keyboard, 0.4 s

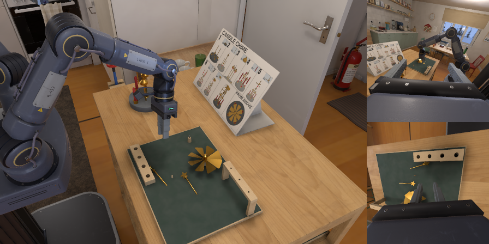R -79 692 724, -5 94 -34, -47 28 83, 27. L -492 368 1121, 72 9 -69, -68 -12 -72, 110. Base. Camera 827, -1 66 75, 100 1 0

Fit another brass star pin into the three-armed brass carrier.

R> d30 f14 s40 i2 e28 l14
